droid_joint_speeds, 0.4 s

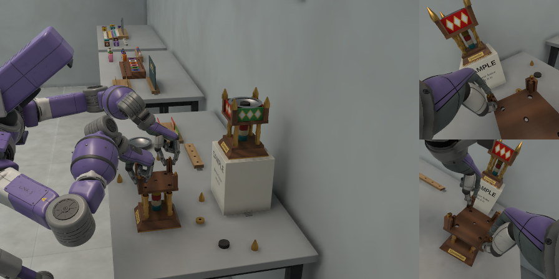R joints 106 49 -57 130 60 -94 71, 487 -110 181, 1 14 -99, 100 4 2, 5, tips 15 32 124, 16 59 125, 6 45 63, -10 43 56. L joints 122 28 -78 101 58 -81 79, 589 1 181, 3 -21 -98, -100 -4 -2, 4, tips 19 -33 124, 20 -60 125, 7 -46 63, -10 -43 55. Torso joints 340. Base. Camera 392 -1307 833, 23 89 -40, 97 -24 2

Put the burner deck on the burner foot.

[-0.06, 0.02, -0.03, 0.03, -0.07, 0.04, 0.02, 1.00, 0.000, 0.000, 0.000, 0.000, 0.000, 0.000, 0.000, 0.000, 0.000, 0.000, 0.000, 0.000, -0.05, 0.01, -0.02, 0.01, -0.04, 0.04, 0.00, 1.00, 0.000, 0.000, 0.000, 0.000, 0.000, 0.000, 0.000, 0.000, 0.000, 0.000, 0.000, 0.000, 0.000, 0.000, 0.000, 0.000]
